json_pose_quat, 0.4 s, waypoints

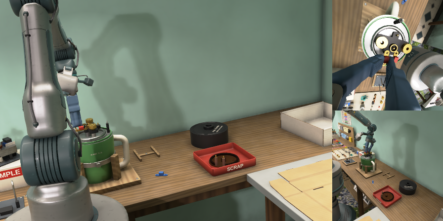R 431 90 220, -25 -13 -96, -85 -44 28, 11. Camera -866 -457 681, 93 17 -31, 15 -98 -10
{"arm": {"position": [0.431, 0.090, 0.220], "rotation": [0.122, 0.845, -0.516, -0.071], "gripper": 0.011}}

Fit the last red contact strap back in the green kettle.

{"arm": {"position": [0.432, 0.090, 0.218], "rotation": [0.122, 0.845, -0.516, -0.072], "gripper": 0.008}}
